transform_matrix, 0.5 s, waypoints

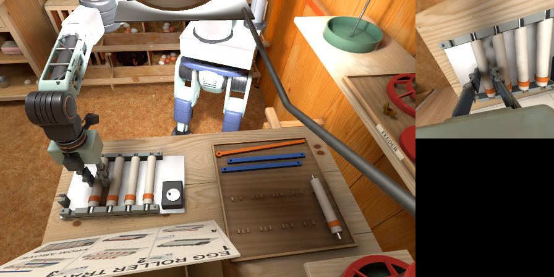R 626 -158 35, 0 0 -100, -35 94 0, 24. Base. Camera 871 215 662, -60 -15 -78, -29 96 4
matrix: -0.936 -0.351 0.002 0.626 -0.351 0.936 0.000 -0.158 -0.001 -0.001 -1.000 0.035; gripper: 0.024
base: 0.000 0.000 0.000

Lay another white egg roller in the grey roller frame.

matrix: -0.936 -0.351 0.002 0.626 -0.351 0.936 0.000 -0.158 -0.002 -0.001 -1.000 0.035; gripper: 0.035
